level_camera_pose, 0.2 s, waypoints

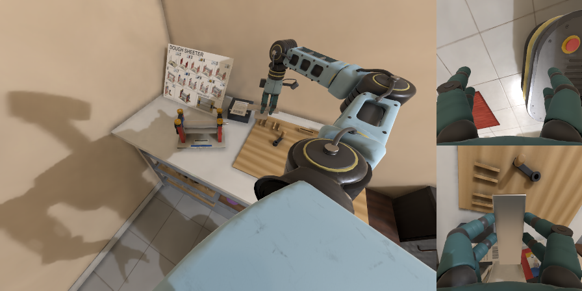R 218 410 540, -2 99 -11, -23 -11 -97, 37, tips 18 -26 130, 19 27 131, -19 27 131, -19 -26 131. L -238 982 -250, 0 100 0, 72 0 70, 112, tips 19 66 131, 19 -66 131, -19 -66 131, -19 66 131. Base. Head -44 52. Camera 1356, 0 78 62, 100 0 0
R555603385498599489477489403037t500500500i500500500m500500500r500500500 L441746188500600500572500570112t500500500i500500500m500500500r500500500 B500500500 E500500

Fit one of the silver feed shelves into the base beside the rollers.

R536600388498599485485485402023t500523492i500464484m500464484r500535484
